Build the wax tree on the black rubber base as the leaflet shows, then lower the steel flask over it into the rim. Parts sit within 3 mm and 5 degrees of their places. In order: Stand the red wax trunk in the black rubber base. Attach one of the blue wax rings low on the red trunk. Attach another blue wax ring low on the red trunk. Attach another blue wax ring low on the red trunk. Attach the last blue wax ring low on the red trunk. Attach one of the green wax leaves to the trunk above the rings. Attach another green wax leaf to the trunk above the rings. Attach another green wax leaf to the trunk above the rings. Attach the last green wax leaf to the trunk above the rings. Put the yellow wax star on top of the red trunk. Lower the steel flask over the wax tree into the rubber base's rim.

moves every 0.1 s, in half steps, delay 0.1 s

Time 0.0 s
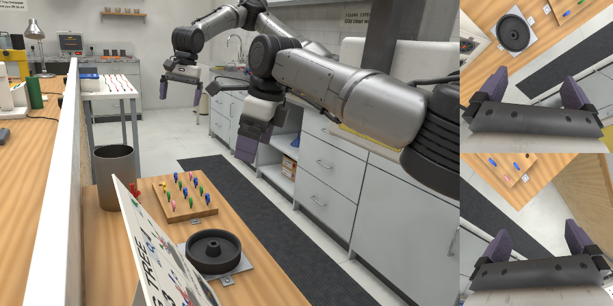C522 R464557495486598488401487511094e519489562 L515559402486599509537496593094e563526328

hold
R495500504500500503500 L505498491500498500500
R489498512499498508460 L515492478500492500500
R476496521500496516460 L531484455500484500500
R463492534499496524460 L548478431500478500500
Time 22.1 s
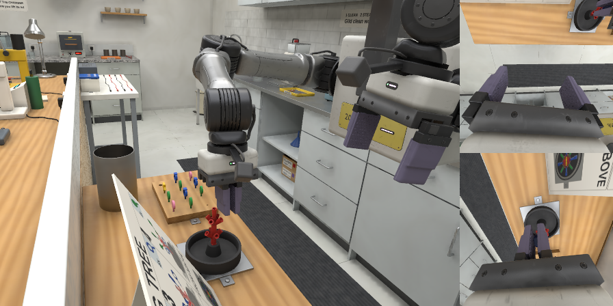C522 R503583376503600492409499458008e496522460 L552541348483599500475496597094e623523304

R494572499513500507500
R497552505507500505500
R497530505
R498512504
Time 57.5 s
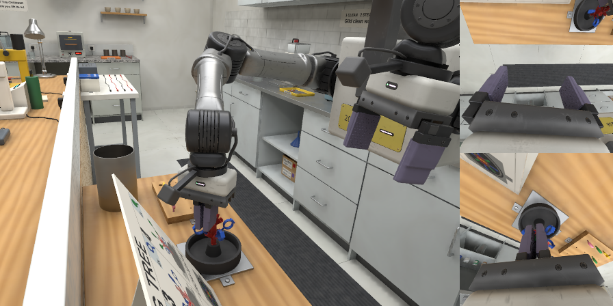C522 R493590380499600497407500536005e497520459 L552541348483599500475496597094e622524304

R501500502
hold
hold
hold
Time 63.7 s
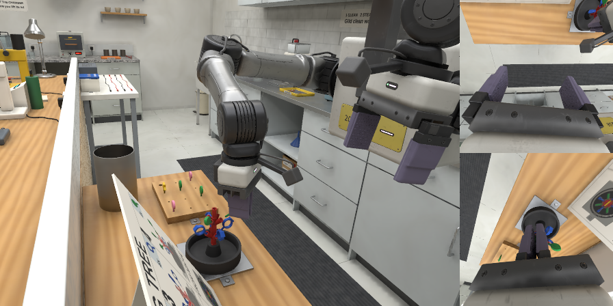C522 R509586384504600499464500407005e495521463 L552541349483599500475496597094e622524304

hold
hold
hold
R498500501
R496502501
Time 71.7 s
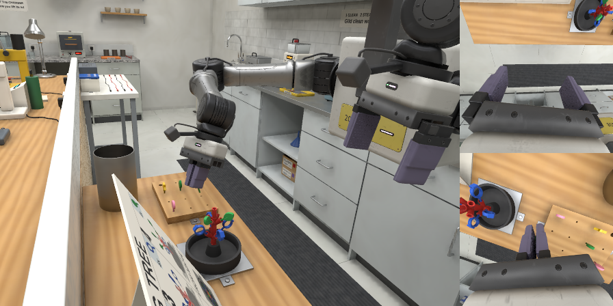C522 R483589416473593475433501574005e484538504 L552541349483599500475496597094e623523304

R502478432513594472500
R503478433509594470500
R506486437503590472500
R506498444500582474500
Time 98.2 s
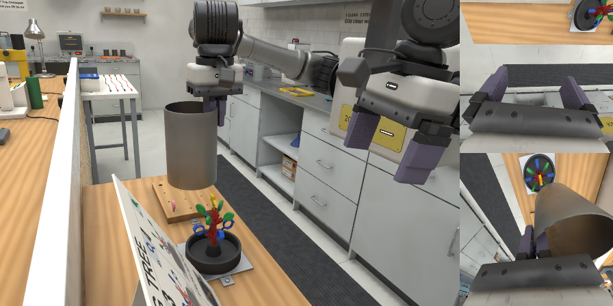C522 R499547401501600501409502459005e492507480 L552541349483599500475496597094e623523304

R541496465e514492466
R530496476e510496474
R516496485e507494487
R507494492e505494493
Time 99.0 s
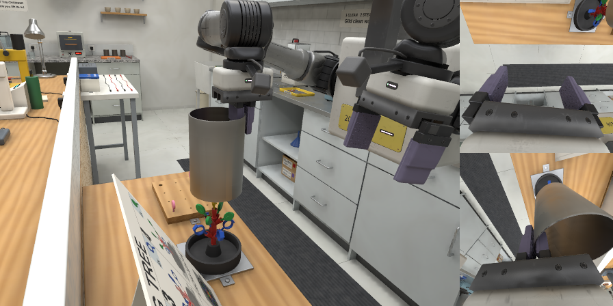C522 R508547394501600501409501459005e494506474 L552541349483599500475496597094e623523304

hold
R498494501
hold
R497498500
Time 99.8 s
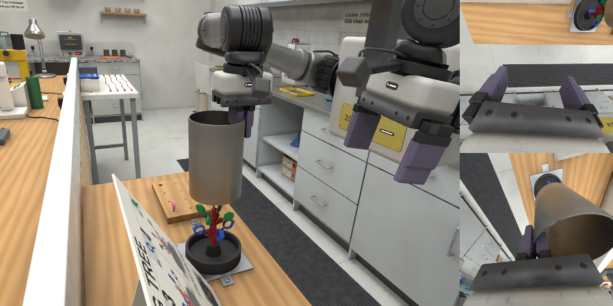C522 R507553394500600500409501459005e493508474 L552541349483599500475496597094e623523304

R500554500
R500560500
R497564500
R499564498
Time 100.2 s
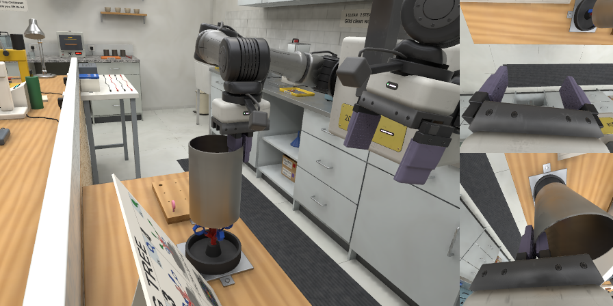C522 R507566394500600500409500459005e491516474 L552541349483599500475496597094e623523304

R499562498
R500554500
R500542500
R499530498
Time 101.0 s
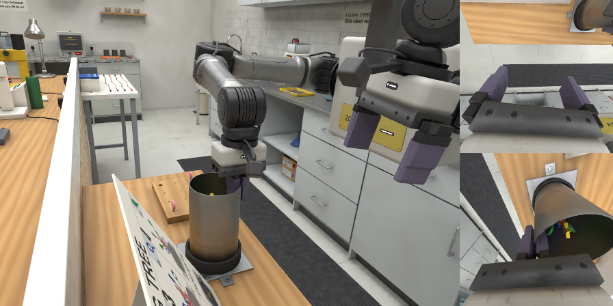C522 R508583394500600500409500459005e490526473 L552541349483599500475496597094e623523304

R499508498e500502500
R499504498e500498503
Re500498500
hold
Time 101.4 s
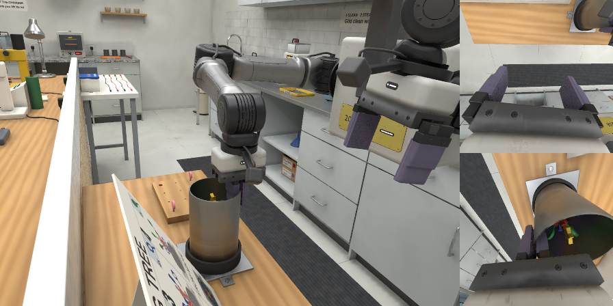C522 R508584394500600500409500459005e490526472 L552541349483599500475496597094e623523304

hold
R497498500
hold
hold
R497502500500500500514
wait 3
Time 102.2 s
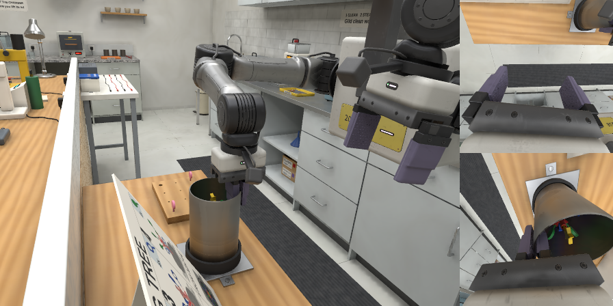C522 R507584394500600500409500459015e490527473 L552541348483599500475496597094e623523304

hold
hold
R500496500
R500488500
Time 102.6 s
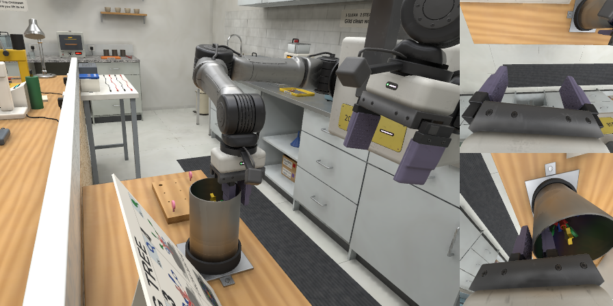C522 R507584394500600500409500459019e490527473 L552541348483599500475496597094e623523304

R500474500
R501460502
R505452506496500498530
R510450513492500496500
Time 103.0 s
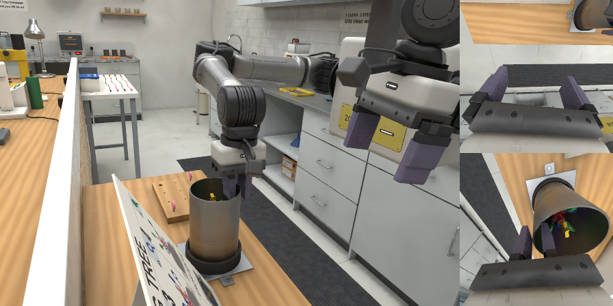C522 R508577394500600499409500459019e490523474 L552541348483599500475496597094e623523304

R520456525484500492500e489478544
R530464540476500489500
R540472553469500486500
R543476558465500485500
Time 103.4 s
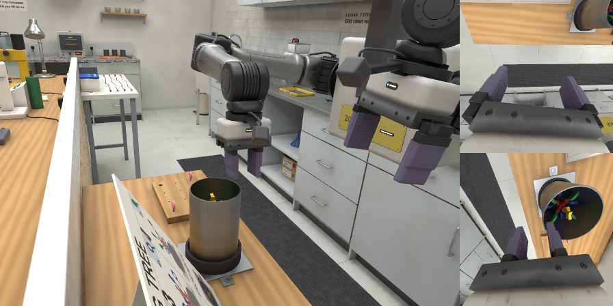C522 R514569402507598483409500459049e487521488 L552541348483599500475496597094e623524304

R541480554468500485500
R535484547473500486500
R526488533480500491500
R515492519488500494500
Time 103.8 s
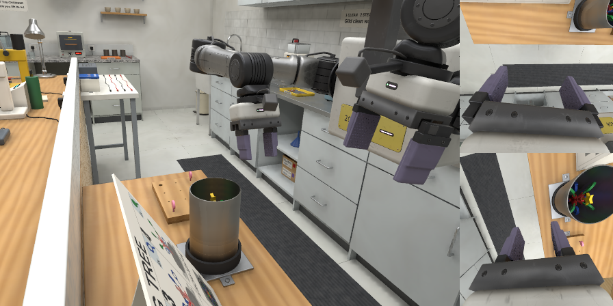C522 R521565412516592463408499460049e485525505 L552541349483599500475496597094e623524304

R506498508
hold
hold
hold
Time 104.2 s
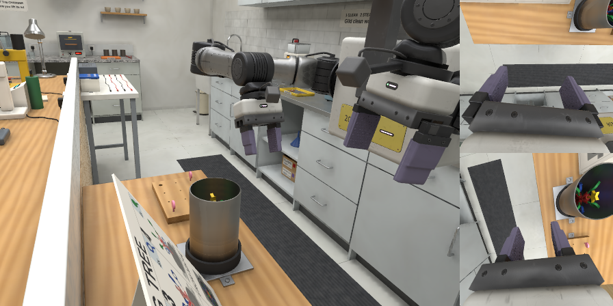C522 R522565412517591461408500460049e485526507 L552541348483599500475496597094e623524304

hold
hold
hold
hold
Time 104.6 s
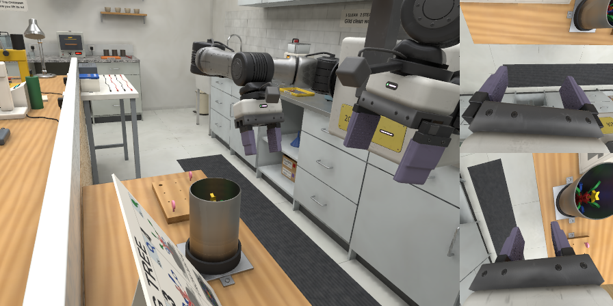C522 R522565413517591461408500460049e485526507 L552541348483599500475496597094e623524304

hold
hold
hold
hold
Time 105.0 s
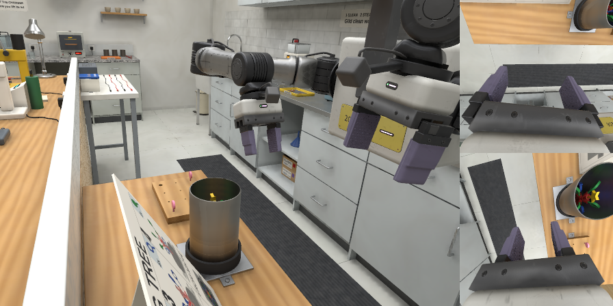C522 R522565413517591461408500460049e485526507 L552541348483599500475496597094e623524304

done
